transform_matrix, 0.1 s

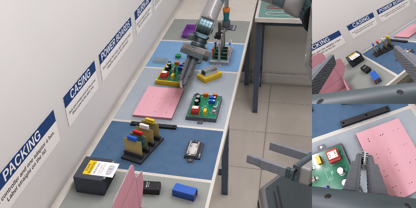R 637 -104 891, 38 41 -83, 75 -67 1, 12. L 381 593 1038, 82 -57 -7, -57 -77 -28, 128. Base. Camera 549 1652 1871, 11 -84 -53, -99 -8 -7
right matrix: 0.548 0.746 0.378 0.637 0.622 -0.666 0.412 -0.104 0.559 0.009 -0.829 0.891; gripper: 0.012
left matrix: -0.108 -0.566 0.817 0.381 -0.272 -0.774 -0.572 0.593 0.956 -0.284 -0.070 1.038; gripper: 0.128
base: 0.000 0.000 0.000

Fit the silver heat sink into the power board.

right matrix: 0.422 0.861 0.282 0.602 0.716 -0.508 0.479 -0.088 0.556 -0.001 -0.831 0.886; gripper: 0.000
left matrix: -0.109 -0.565 0.818 0.381 -0.273 -0.774 -0.572 0.593 0.956 -0.286 -0.070 1.038
